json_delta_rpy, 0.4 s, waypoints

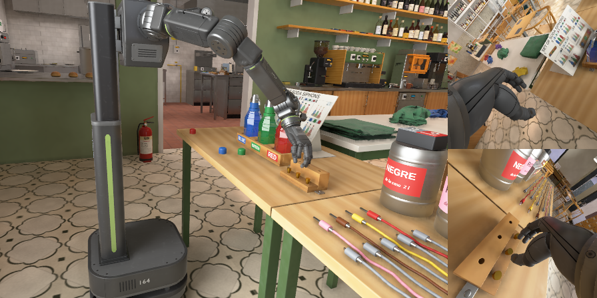R 450 -590 826, 0 0 -100, 0 -100 0, 32, tips 12 17 105, 20 62 105, 5 62 105, -8 34 56, -18 33 50. L 543 299 1205, 0 -1 -100, -90 44 0, 44, tips 13 -11 104, 20 -68 106, 6 -67 105, -9 -34 56, -18 -33 50. Base. Camera -160 -1330 1123, 40 88 -28, 92 -40 5

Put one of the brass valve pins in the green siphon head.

{"right": {"position": {"x": -1.2, "y": 0.8, "z": -34.7}, "rotation": {"roll": -0.2, "pitch": 0.1, "yaw": -0.5}, "grip": 0.22, "thumb": {"thumb_x": 0.1, "thumb_y": 7.8, "thumb_z": 0.0}, "index": {"index_x": 0.0, "index_y": -7.5, "index_z": 0.0}, "middle": {"middle_x": 0.0, "middle_y": -7.5, "middle_z": 0.0}, "ring": {"ring_x": 0.2, "ring_y": 0.0, "ring_z": 0.2}, "little": {"little_x": 0.4, "little_y": 0.3, "little_z": 0.1}}, "left": {"position": {"x": 0.3, "y": -0.1, "z": -0.1}, "thumb": {"thumb_x": 0.4, "thumb_y": 0.3, "thumb_z": 0.0}, "index": {"index_x": 0.0, "index_y": -0.4, "index_z": 0.0}, "middle": {"middle_x": 0.0, "middle_y": -0.1, "middle_z": 0.0}, "ring": {"ring_x": -0.1, "ring_y": 0.1, "ring_z": -0.1}, "little": {"little_x": 0.4, "little_y": -0.1, "little_z": -0.7}}, "base": {"forward": -0.2, "left": 0.1, "turn_left": 0.0}}
